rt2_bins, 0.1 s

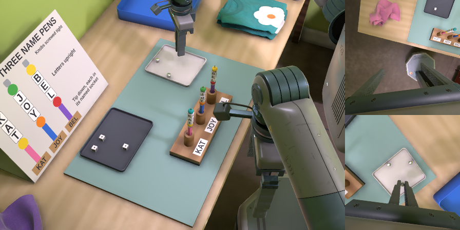R 527 -374 65, 0 0 -100, 31 -95 0, 13. L 364 298 333, 0 0 -100, 0 -100 0, 128. Base. Camera 513 771 1098, 2 -64 -77, -100 -3 0

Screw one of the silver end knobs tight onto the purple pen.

0 121 142 143 128 128 140 235 128 128 128 128 128 128 0 128 128 128
